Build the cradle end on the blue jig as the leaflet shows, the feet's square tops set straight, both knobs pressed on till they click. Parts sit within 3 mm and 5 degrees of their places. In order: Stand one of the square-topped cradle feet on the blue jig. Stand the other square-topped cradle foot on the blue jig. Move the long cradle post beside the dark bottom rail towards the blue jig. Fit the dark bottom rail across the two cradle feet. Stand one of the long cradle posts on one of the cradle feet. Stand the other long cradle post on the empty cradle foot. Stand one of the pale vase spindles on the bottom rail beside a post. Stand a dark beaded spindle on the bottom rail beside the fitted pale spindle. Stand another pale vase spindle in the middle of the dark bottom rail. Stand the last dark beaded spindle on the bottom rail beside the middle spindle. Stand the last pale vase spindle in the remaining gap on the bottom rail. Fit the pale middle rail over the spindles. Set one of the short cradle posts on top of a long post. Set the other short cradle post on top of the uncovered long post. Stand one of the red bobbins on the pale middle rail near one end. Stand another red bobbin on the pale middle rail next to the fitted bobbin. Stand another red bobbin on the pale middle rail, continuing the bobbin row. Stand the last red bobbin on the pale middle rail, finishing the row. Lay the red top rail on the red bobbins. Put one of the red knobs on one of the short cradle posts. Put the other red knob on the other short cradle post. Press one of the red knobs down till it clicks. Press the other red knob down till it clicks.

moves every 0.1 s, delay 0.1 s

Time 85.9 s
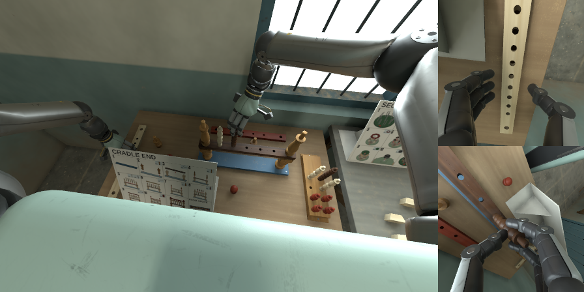C560 R518637345471588464446453430017t500487643i523501641m500521647r477501642e581545313 L380690345503600499401503513058t500539645i523463646m500463647r477464647e373564294 E508560

hold
hold
hold
R501498499t500497501m500495499
Rt500501500m500499500
Rt500499500i500501500m500501500r500501500
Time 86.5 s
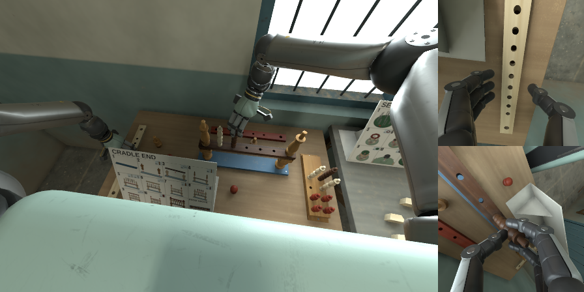C560 R518639345471588463446453430017t500486643i523501641m500521647r477501642e580545313 L380690345503600499401503513058t500539645i523463646m500463647r477464647e373564294 E508560

hold
Rt500500499i500502500m500501500r500502500
Rt500499499i500502500m500501499r500502500
Rt500495500i500506501m500505500r500506501
Rt500489501i500517503m500507499r500517503
Rt500487501i500522504m500509499r500522504
